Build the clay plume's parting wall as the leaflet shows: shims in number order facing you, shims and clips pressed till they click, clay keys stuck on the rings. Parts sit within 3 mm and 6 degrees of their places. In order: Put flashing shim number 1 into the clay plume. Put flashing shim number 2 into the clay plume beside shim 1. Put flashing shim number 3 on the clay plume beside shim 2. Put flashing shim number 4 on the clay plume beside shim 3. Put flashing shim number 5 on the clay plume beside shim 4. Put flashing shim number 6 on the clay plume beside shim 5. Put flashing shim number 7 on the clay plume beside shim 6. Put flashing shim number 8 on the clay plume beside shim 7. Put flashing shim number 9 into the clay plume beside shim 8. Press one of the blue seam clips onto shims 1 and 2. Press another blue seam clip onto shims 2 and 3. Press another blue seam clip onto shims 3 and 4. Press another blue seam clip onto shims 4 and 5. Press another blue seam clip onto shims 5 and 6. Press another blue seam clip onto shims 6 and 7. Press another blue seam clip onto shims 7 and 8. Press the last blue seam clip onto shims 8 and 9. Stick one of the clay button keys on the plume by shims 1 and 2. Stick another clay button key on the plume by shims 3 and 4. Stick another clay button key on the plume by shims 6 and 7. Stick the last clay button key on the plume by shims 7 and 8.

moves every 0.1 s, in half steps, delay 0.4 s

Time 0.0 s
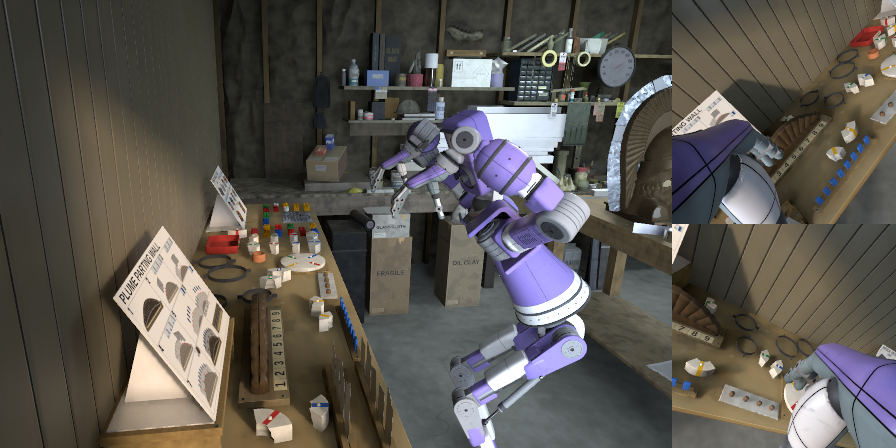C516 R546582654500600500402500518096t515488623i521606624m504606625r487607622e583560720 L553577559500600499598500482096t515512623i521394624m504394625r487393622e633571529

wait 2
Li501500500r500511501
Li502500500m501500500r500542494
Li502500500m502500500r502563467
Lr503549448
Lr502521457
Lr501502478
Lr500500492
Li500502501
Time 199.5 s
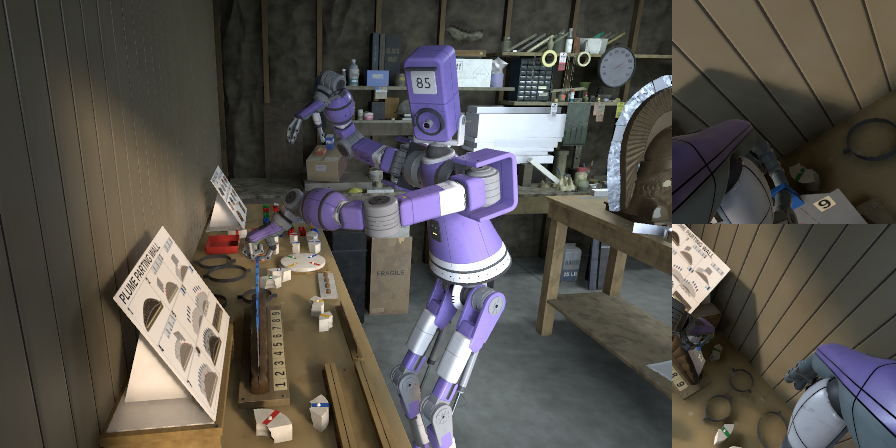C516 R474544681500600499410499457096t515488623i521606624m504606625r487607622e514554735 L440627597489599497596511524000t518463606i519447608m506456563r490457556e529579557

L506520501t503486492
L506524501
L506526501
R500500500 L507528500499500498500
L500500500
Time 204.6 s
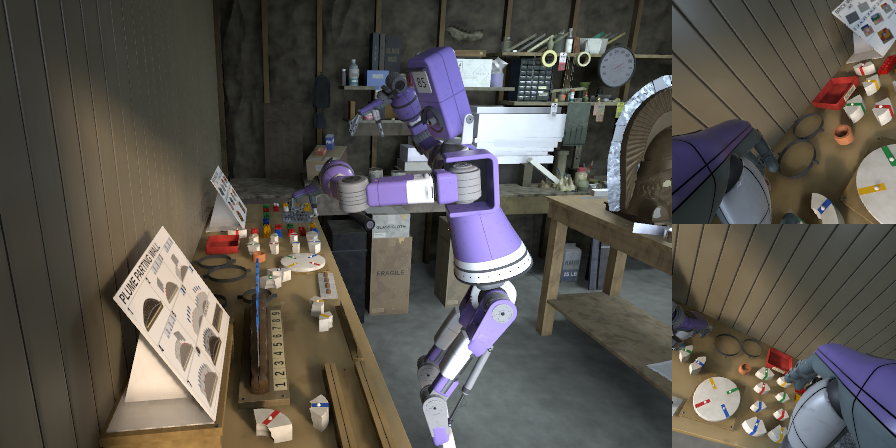C516 R530544739499600499400499510096t515488623i521606624m504606625r487607622e592554765 L469615684489599503595511470030t516484607i516422607m506457574r490459565e512574600

L534586516487536509500e539594506
L536592512485536510500e548598505
L539590508485536510500e555596505
L538582504486532511500e559586502
L536574500486528511500e559574502
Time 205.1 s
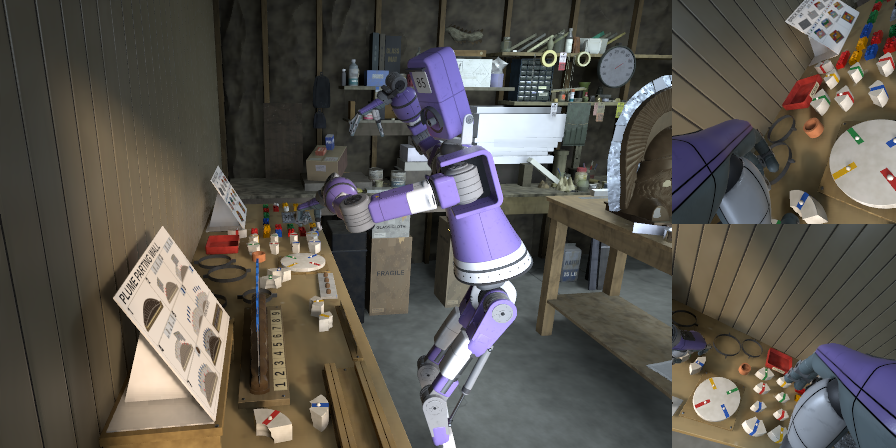C516 R530544739499600499400499510096t515488623i521606624m504606625r487607622e592554765 L473628687486599497586511450030t516484607i516422607m506457574r490459565e517591602

L531564497488522510500e556562502
L526550495489516509500e546546501
L517532496492512505500e529528500
L508516497e514514500
hold
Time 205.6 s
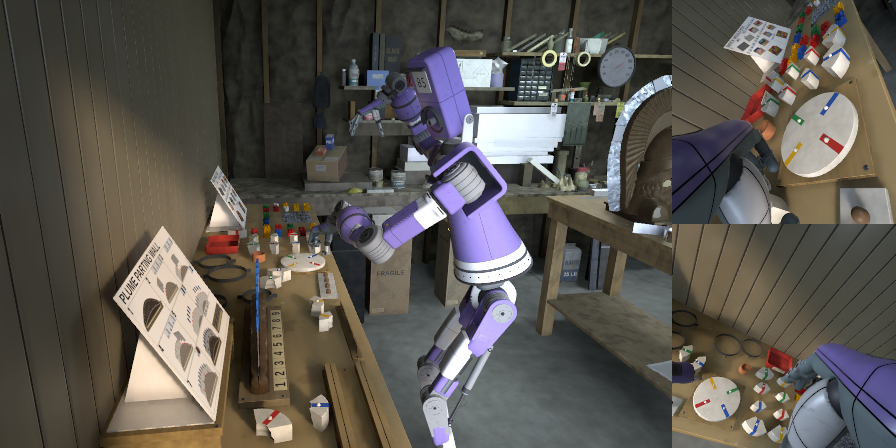C516 R530544739499600500400499510096t515488623i521606624m504606625r487607622e592554765 L482651689475596490565509424030t516484607i516422607m506457574r490459565e531615603

hold
hold
L504516502t500496499i500505500
L506532506
L506538506t500496499i500505500
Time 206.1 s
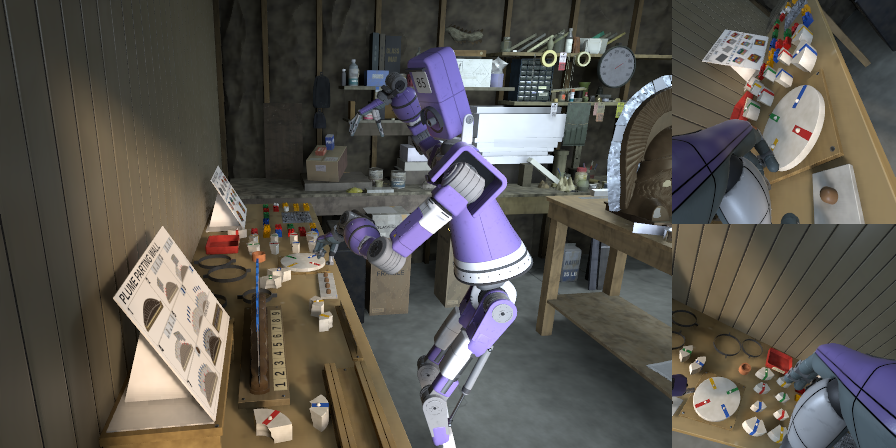C516 R530544739499600499400499510096t515488623i521606624m504606625r487607622e592554765 L487661688468594486555506417030t516484607i516422607m506457574r490459565e539622603

L506534506501500502500t500496500i500505500
L505534504i500505500
L504532502i501505500
L504528502t501498500i501505500
L501524502t501497500i501505501
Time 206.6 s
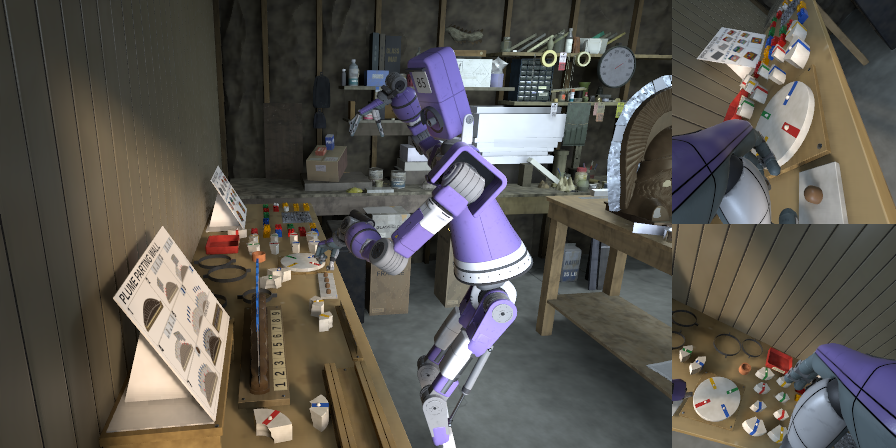C516 R530544739499600500400499510096t515488623i521606624m504606625r487607622e592554765 L488667689469594486555506417023t516480606i517427607m506457574r490459565e540624604

L500516500t500496500i500505501
L500508500t500496500i500505500
L500504500t500496500i500506500
Lt501496500i501506500
Lt500496500i500501500
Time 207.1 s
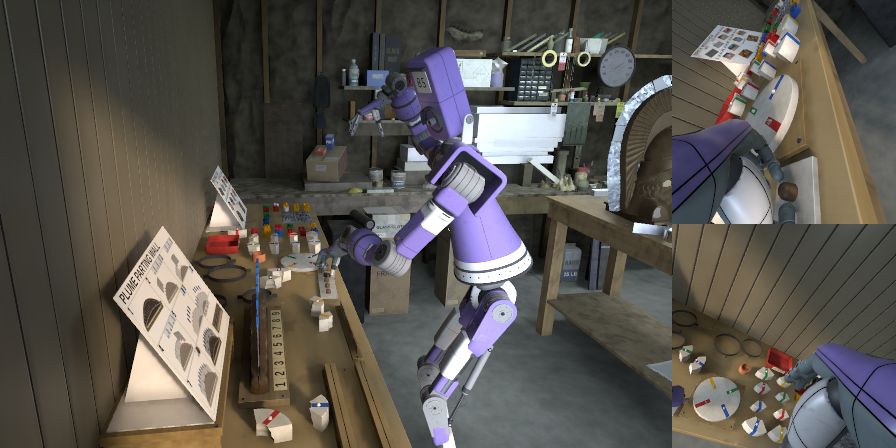C516 R530544739499600500400499510096t515488623i521606624m504606625r487607622e592554765 L489675689468594486555506417014t517475607i518435608m506457574r490459565e543626605

Lt500496500
Lt500501499i500503498
Lt500499498i501506497m500500499r500500499
Lt501497498i502508497m500500497r500500497
Lt501495498i501506498m500500497
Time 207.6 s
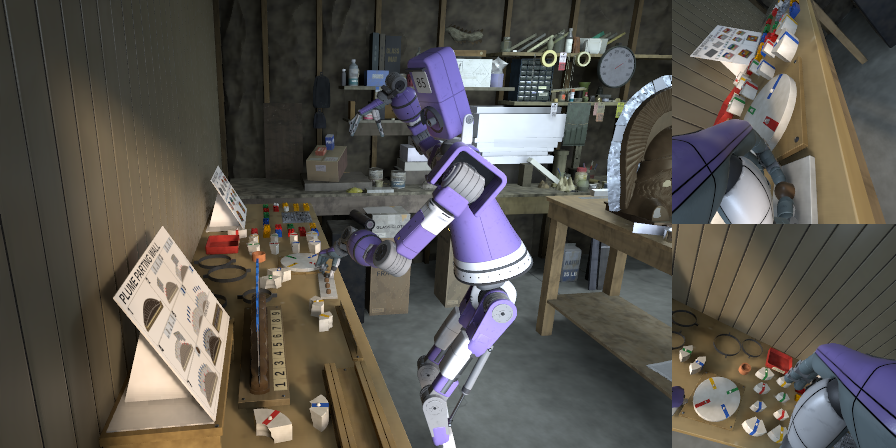C516 R530544739499600500400499510096t515488623i521606624m504606625r487607622e592554765 L489676689468594486555507417006t517470607i518440609m506457574r490459565e543626606

Lm500500497r500500497
Lt500496498m500500497r500500497
L500498500i501507497m500500497
L500486500m500500497r500499497
L500472500
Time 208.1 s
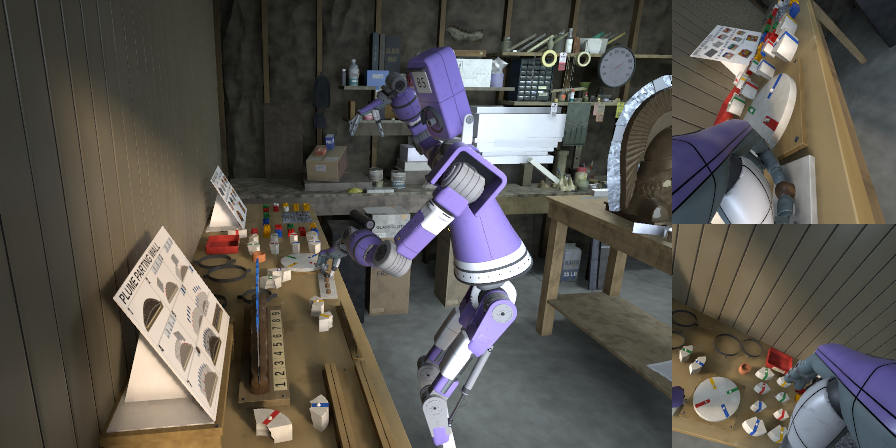C516 R530544739499600500400499510096t515488623i521606624m504606625r487607622e592554765 L489676689468594486555507417005t518469607i519441608m506457571r490459563e543626605

L501454497503496501500m500500497r500499497
L500440493508490502500
L499436484515484505500e501504476
L500436474520478506500m500499498r500499499e508510468
L497440462524474508500e517516460
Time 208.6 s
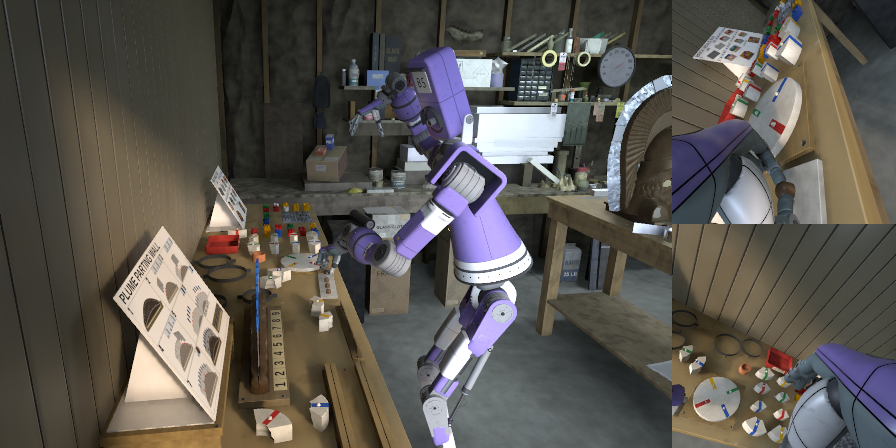C516 R530544739499600499400499510096t515488623i521606624m504606625r487607622e592554765 L489673689468594486555507417004t518468607i518441609m506457567r490458559e543626605

L496448450524474508500
L496462438523474506500
L496474431523474506500
L495484429524474508500
L494492428524474508500
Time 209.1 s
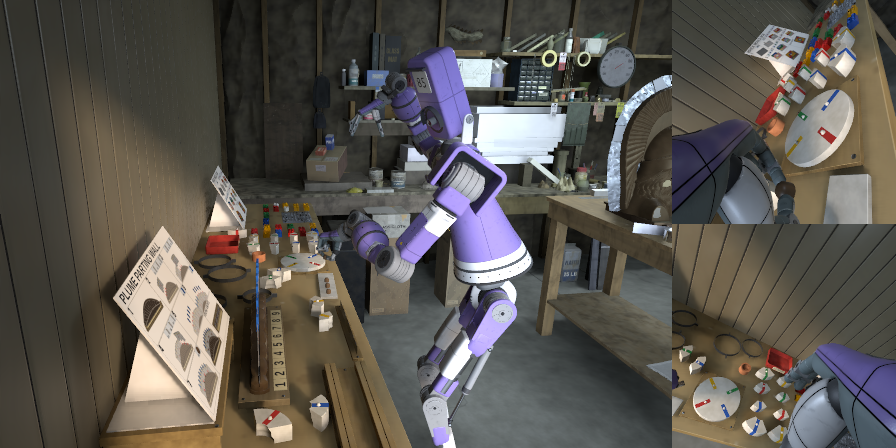C516 R530544739499600499400499510096t515488623i521606624m504606625r487607622e592554765 L488654682465593497569524432005t518468607i518441609m506456563r490457556e544628597

L494498425526474507500
L496502424524474508500e552514447
L495502427524474508500
L494502425524474508500
L494502425524474508500
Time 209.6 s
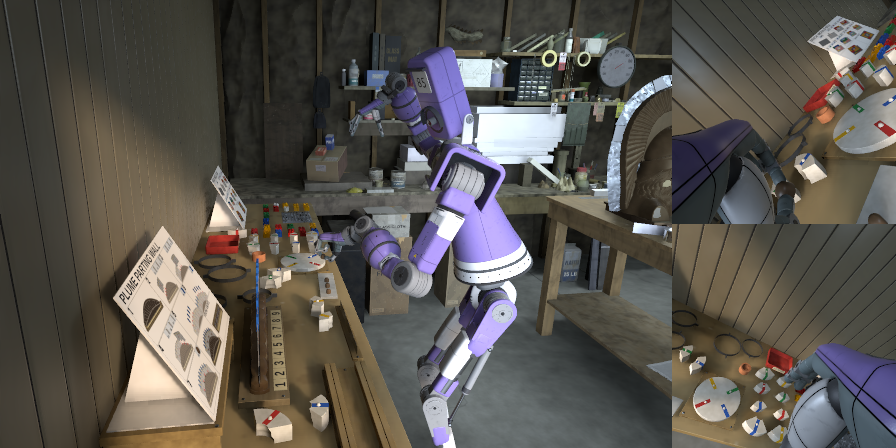C516 R530544739499600499400499510096t515488623i521606624m504606625r487607622e592554765 L486648663458590510581542458005t518468607i518441609m506456563r490457556e555634583

L497504426524474508500
L496504424524474508500e555502471
L495502427524474508500e550500477
L494502428524474508500
L494502425526472507500
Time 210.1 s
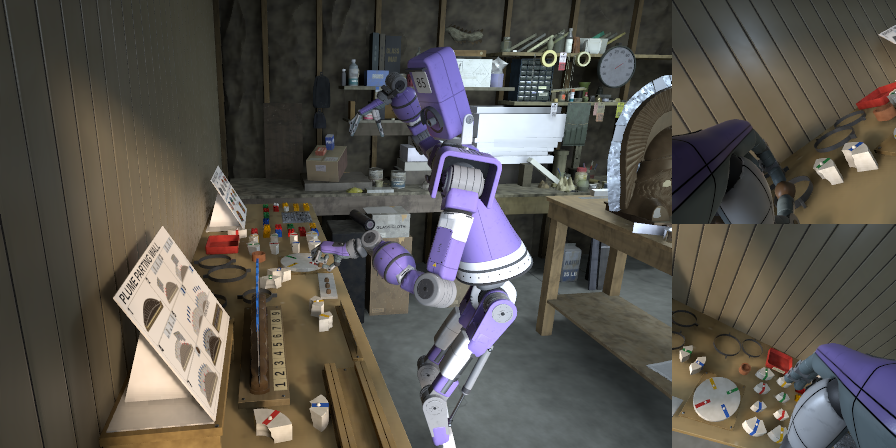C516 R530544739499600499400499510096t515488623i521606624m504606625r487607622e592554765 L485648643448583519584554490005t518468607i518441609m506456563r490457556e570637570

L495502427525474505500
L495502427523474506500e542500499
L495502429524474508500e540500503
L494504428524472508500e537502509
L495502427524472508500e535502513
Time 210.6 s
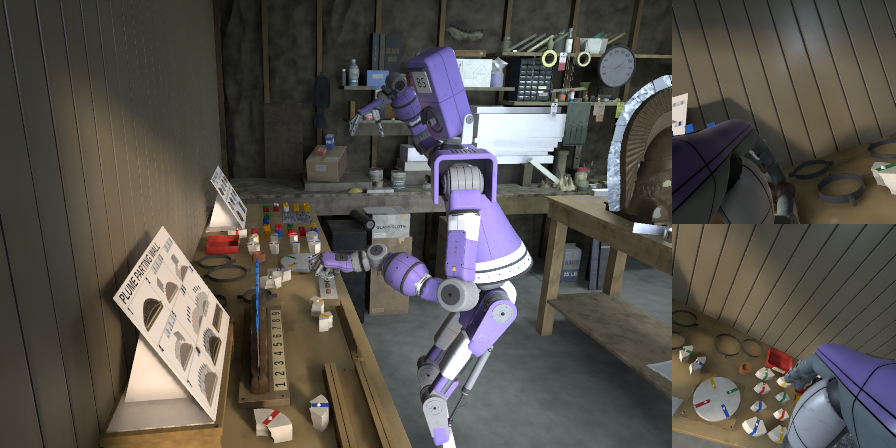C516 R530544739499600499400499510096t515488623i521606624m504606625r487607622e592554765 L483648622438574524578558525005t518468607i518441609m506456563r490457556e585637565

L495502427524474508500e530502514
L494502428524474508500e524504515
L494502428523474506500e519504519
L495502429523474506500e515504519
L495502429524472508500e509504518
